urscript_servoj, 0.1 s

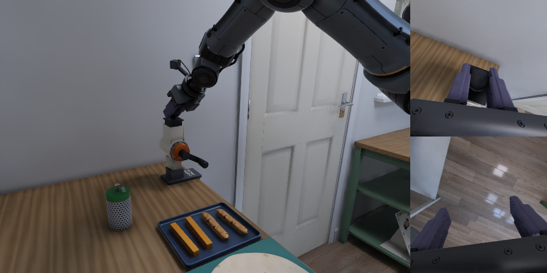R joints 134 16 -92 115 -67 41 -35, 319 38 322, -3 16 -99, 83 -55 -11, 94. L joints 23 125 -46 109 -26 -11 -45, 423 714 235, 61 44 -66, 59 -81 0, 28. Torso joints 487. Base. Camera -435 717 420, 95 -12 -30, -12 -99 1
servoj([2.3407, 0.2748, -1.6092, 2.0072, -1.1623, 0.7199, -0.6113]) # right
rq_move(0) # right
servoj([0.3980, 2.1751, -0.7978, 1.9011, -0.4614, -0.1834, -0.7808]) # left
rq_move(179) # left
set_torso([0.487])
set_base([0.000, 0.000, 0.0000])

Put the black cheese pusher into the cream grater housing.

servoj([0.4095, 2.1650, -0.8425, 1.8928, -0.4033, -0.1634, -0.8379]) # left
rq_move(254) # left
